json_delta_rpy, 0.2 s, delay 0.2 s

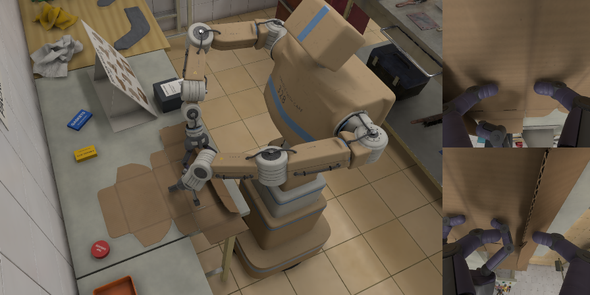R 435 -19 44, 3 46 -89, -100 -3 -5, 40, tips 0 -28 130, 0 29 130. L 507 1 4, 0 -46 -89, 100 0 0, 46, tips 0 31 131, 0 -32 131. Base. Camera 728 680 1189, -28 -53 -80, -91 42 5

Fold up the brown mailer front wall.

{"right": {"grip": 0.20, "index": {"index_x": 0.0, "index_y": -1.3, "index_z": 0.4}}, "left": {"position": {"x": -0.2, "y": 0.3, "z": 0.1}, "grip": 0.41}}
